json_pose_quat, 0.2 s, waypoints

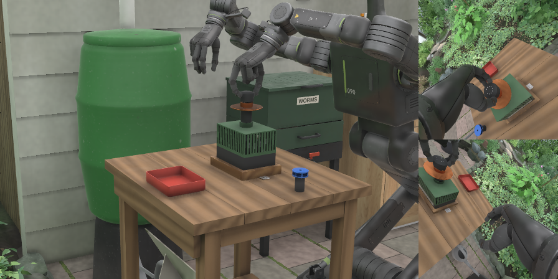R 503 -272 254, 0 0 -100, 91 42 0, 48, tips 15 16 125, 24 78 126, 6 78 125, -10 40 66, -22 39 59. L 531 -1 226, 0 0 -100, -99 16 0, 36, tips 16 -22 124, 24 -73 125, 6 -73 125, -10 -42 57, -22 -42 51. Base. Camera 1423 1341 519, -48 -84 -26, -87 50 1
{"right": {"position": [0.503, -0.272, 0.254], "rotation": [0.001, -0.539, -0.842, 0.000], "gripper": 0.048, "thumb": [0.015, 0.016, 0.125], "index": [0.024, 0.078, 0.126], "middle": [0.006, 0.078, 0.125], "ring": [-0.010, 0.040, 0.066], "little": [-0.022, 0.039, 0.059]}, "left": {"position": [0.531, -0.001, 0.226], "rotation": [0.001, 0.647, -0.763, -0.001], "gripper": 0.036, "thumb": [0.016, -0.022, 0.124], "index": [0.024, -0.073, 0.125], "middle": [0.006, -0.073, 0.125], "ring": [-0.010, -0.042, 0.057], "little": [-0.022, -0.042, 0.051]}, "base": [0.000, 0.000, 0.000]}

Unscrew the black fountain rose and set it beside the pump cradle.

{"right": {"position": [0.504, -0.272, 0.254], "rotation": [0.001, -0.539, -0.842, 0.001], "thumb": [0.015, 0.014, 0.125], "middle": [0.006, 0.079, 0.125]}, "left": {"position": [0.532, 0.000, 0.225], "rotation": [0.001, 0.825, -0.566, -0.002], "gripper": 0.021, "thumb": [0.016, -0.041, 0.120], "index": [0.023, -0.064, 0.123], "middle": [0.006, -0.063, 0.122], "ring": [-0.011, -0.043, 0.056], "little": [-0.022, -0.042, 0.050]}}
